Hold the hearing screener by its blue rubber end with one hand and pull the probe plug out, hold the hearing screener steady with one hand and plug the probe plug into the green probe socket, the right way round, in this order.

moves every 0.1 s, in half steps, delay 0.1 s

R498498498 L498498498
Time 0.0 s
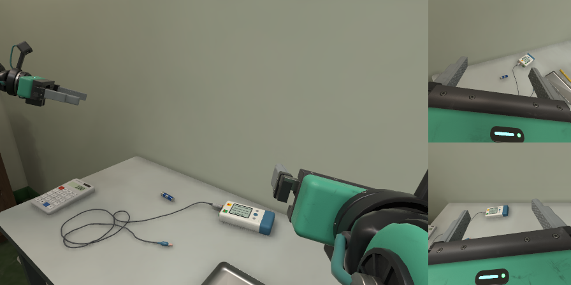C522 R537541317516528595596516479110e502584197 L413541422592531525530489405110e294585389

R498492498 L498492498
R498478498e502480500 L498478498e502482502
R498462498e502462500 L498462498e502464500
R498452498e500454500 L498454498e500454498
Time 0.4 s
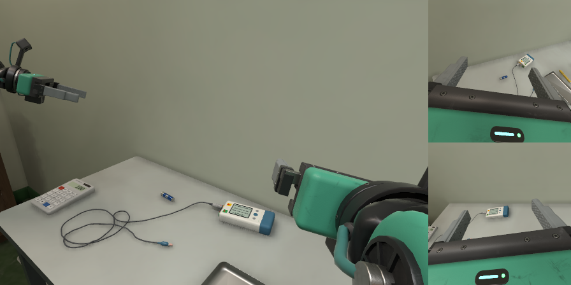C522 R537538318516528595596517479110e502582197 L413538423592531525530489405110e294584390

R496458498e498456500 L498460498e498458496
R498472500e498468500 L498472500e500470498
R498488500
hold
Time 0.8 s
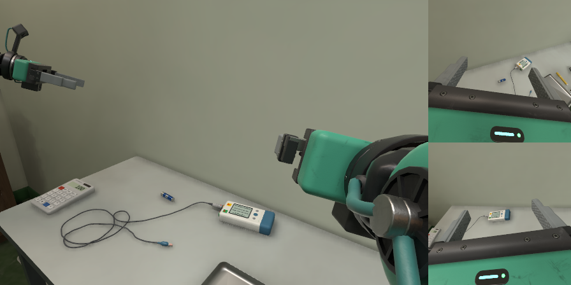C522 R537531318516528595596516479110e502574197 L413531422592531525530489405110e294575389

hold
R498496498
hold
R498498500 L502498496500500500460
R498502506500496498500 L510498496500502500460
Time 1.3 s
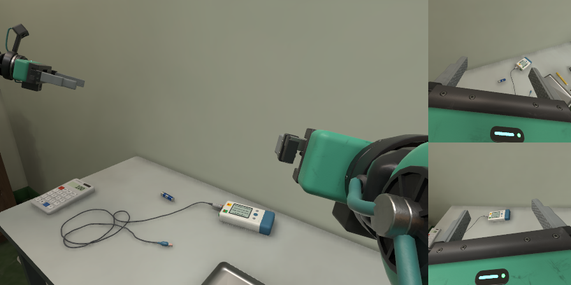C522 R537531318516528595596517479110e502574197 L413531423592531525530488405110e294575389

R499510516498492498500 L524500495502506502460
R499518530496486496500 L542502493502508504460
R501526544496480494500 L560506490502512506474
R504534554494476492500 L576512487502516506500
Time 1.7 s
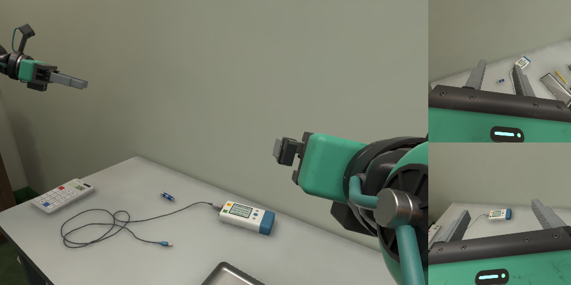C522 R537534321511529595598515484110e504572198 L418532421592532522526490404037e299575392

R504542562492472492500 L588520487502518506500
R504546568492468492500 L596528485504520508500
R506550570492466490500 L600536485504522508500
R508554572492466490500 L600544485504522508500
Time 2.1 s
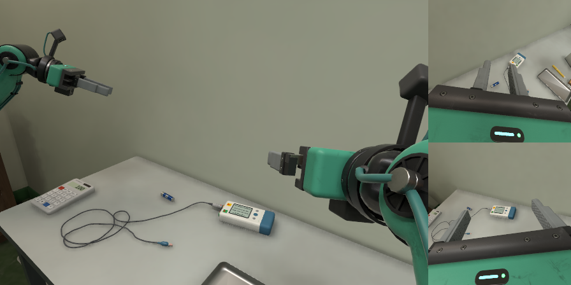C522 R538542334494534594600509503110e515564203 L436536419592537511515493401032e315575397

R506552568492466490500e564440556 L592550487504520508500
R506548562492468490500e556452564 L582550487504520508500
R508546554492470490500e539492575 L574550490502518508500
R506550556492470492500e527524593 L574556490502518508500
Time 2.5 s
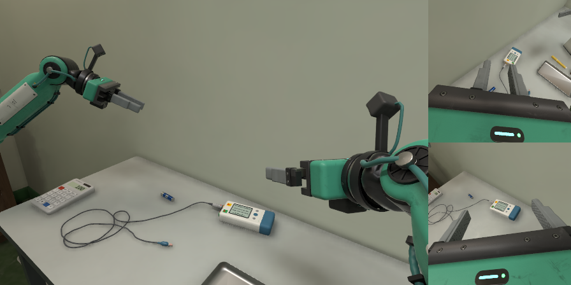C522 R540554349474541587596503526110e527554214 L457546416590543498499497400032e331576399

R504558562492468490500e522540609 L580566487504520508500
R506562564492466490500 L580574487504522508500
R504564564490464490500 L578578487504522508500
R500566560490464488500 L574582488504522508500
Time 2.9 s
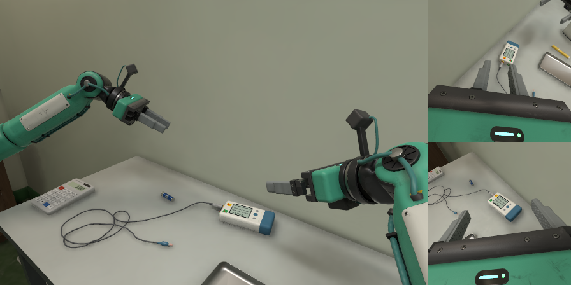C522 R543566361458548577588500548110e531561235 L473560413586549486485499401032e345576398

R498568556490466488500 L568584486504520510500
R496572550492466488500 L563586484504520510500
R494574546492466490500 L561588482504520508500
R489576538490468490500 L553588482504520508500e573498472
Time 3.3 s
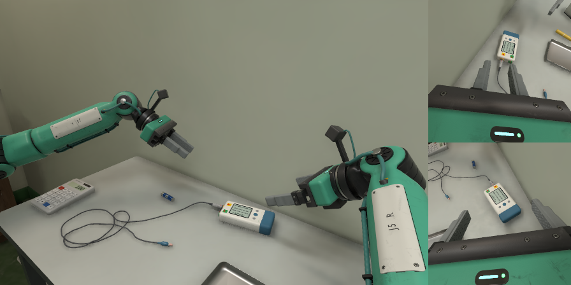C522 R543581373444557560573499569110e531566258 L489577410579555474469500405032e359575396

R485572531490470490500 L545584482504518508500
R483562521494474490500 L535572483502516508500
R482552513494480492500 L527560483502514506500
R484536507496484494500 L518542487502510504500
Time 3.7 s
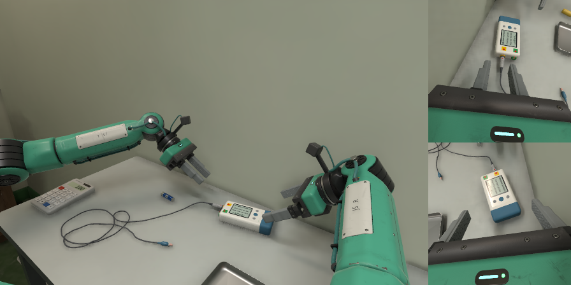C522 R541596380436563543556499583110e528566276 L499595407572560465456500410032e372575390

R488522504498490496500 L508528492502506502500
R492510502 L502514496
hold
hold
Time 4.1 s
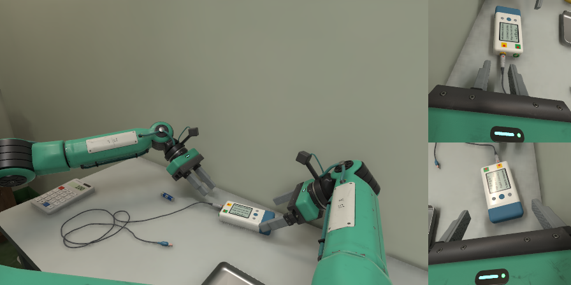C522 R539603381434566537549500587110e527567281 L502602405568562462451500413032e378574388

hold
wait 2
R496494498 L496494498
hold
hold
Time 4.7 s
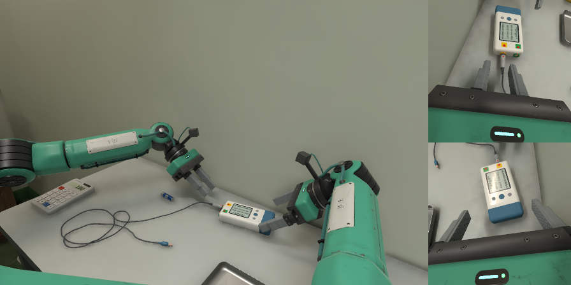C522 R539603381434566537549500587110e527567281 L502602405568562462451500413032e378574388

L496498500
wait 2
R496502496
R496508494
R494518496
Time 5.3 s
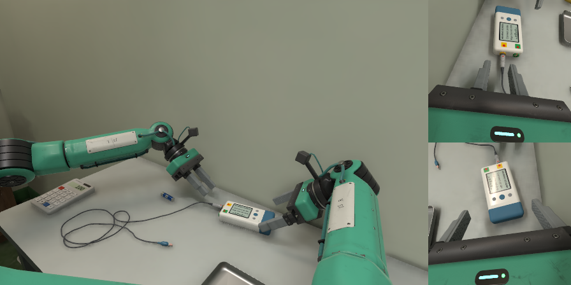C522 R539603381434566537549500587110e527567280 L502602405568562462451500413032e377574388

R490524500498500500500
R486528502498502500500
R486528504
R488524502
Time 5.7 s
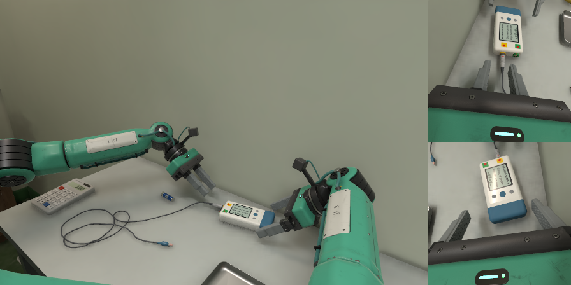C522 R537608381434566537549501587110e526568281 L502602405568562462451500413032e377574388

R490516502500500498500
R492508502
hold
hold
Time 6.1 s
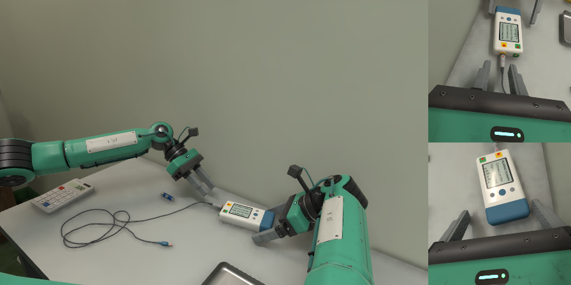C522 R536612382435567537550500587110e525570281 L502602405568562462451500413032e377574388

hold
R498496498500500500460 L502498494
R498498498500500500460 L506502490
R498498498500500500460 L514508486502502500500
R496498498500500500460 L515514483
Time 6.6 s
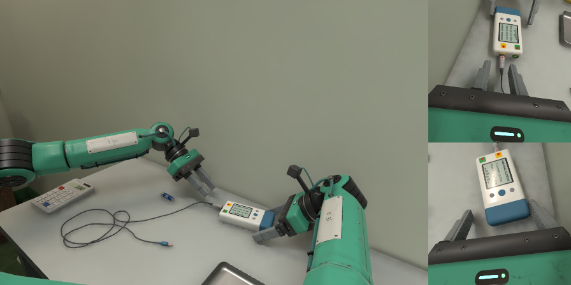C522 R536612382435567537550500587087e525570281 L503602404568562462451500413032e378574388

R496498500500500500460 L517516483
R496498500500500500490 L514522486
R496498500500500500490 L514524486502502500500
R498498498500500500490 L512524490
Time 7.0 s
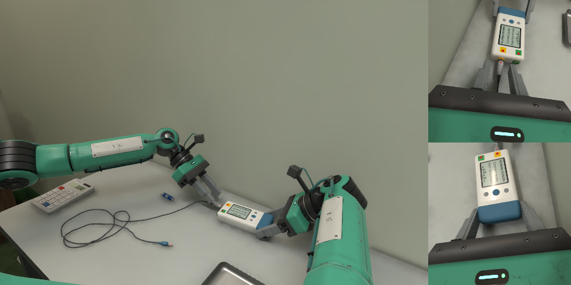C522 R536612382435566537550500587070e525570281 L507607401568563462450501413032e383574385

L510518492
L504514494
L500508496
hold
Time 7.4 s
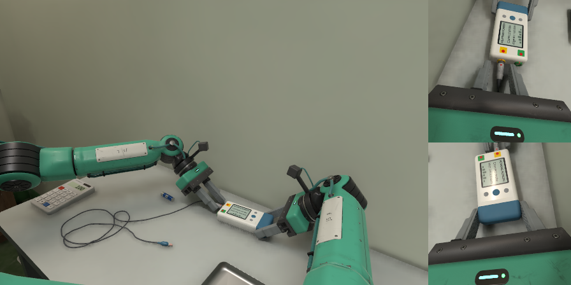C522 R536612382435566537550500587070e525570281 L509611400568563462450501414032e385574383

hold
hold
L496496500500500500468
hold
hold
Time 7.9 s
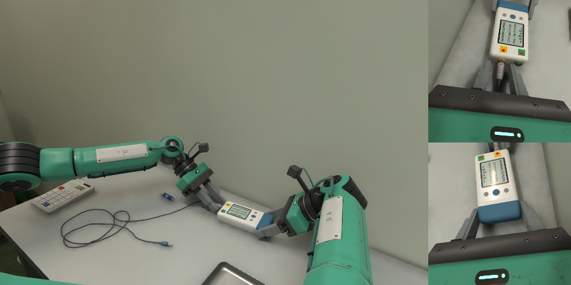C522 R536612382435566537550500587070e525570281 L509611399568563462450501414026e385574383

R496498498
R496498498500500500500 L498498498
hold
hold
L492498502
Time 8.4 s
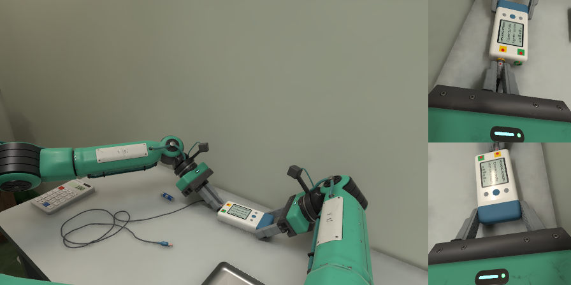C522 R536612382435567537550500586070e525570281 L509611399568563461450501414011e385574383

L486498504
L480498511
L474498515
L470498515
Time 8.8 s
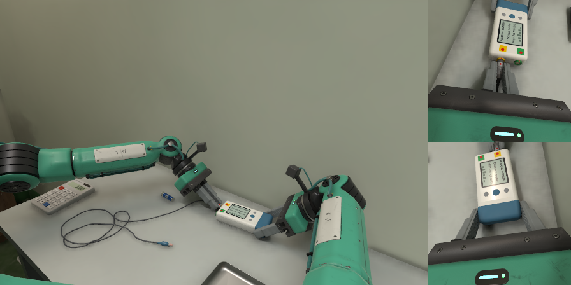C522 R535612382435566537550500587070e525570281 L508611400568562461449501414011e384574384

L470498511
L476496495
L479496483
L481498475
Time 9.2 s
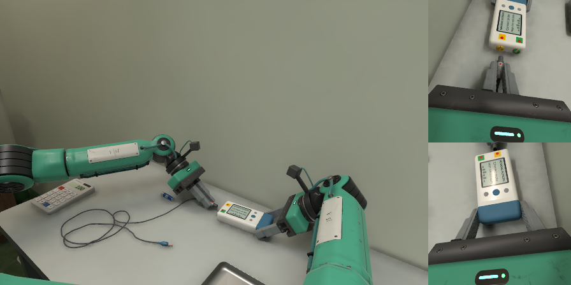C522 R536612382435567537550500587070e525570281 L502611401568563462450501414011e378576386

L485498472
L493496474e496514492
L499498478e504510490
L504498486
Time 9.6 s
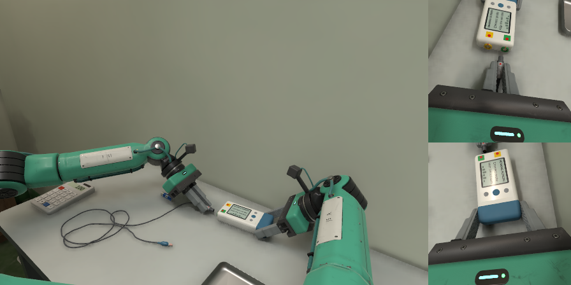C522 R536612382435567537550500587070e525570281 L501611396568563462450501414011e374580385

L506498492
L506498494
L506496496
L502496498
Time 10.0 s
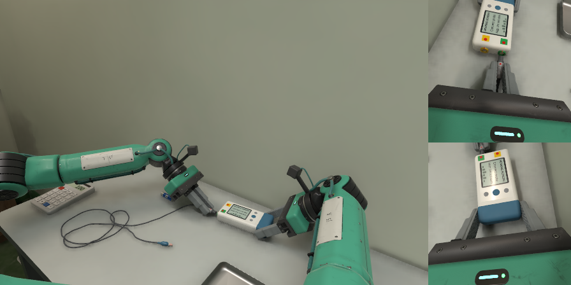C522 R536612382435567537550500587070e525570281 L502611394568563462450501414011e375581384

hold
hold
L498498496
L500498494
L504498494
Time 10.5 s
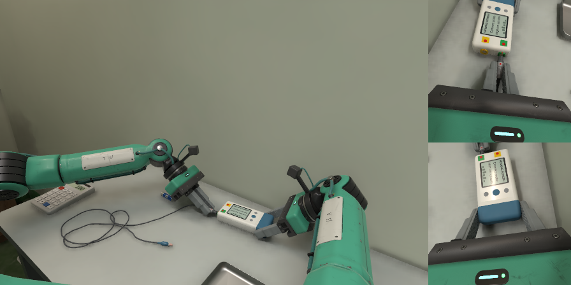C522 R536612382435567537550500587070e525570281 L503611394568563462450501414011e376580384

L506498494
R496496500 L508498494
R492498502 L512498492
R488498504 L518498487
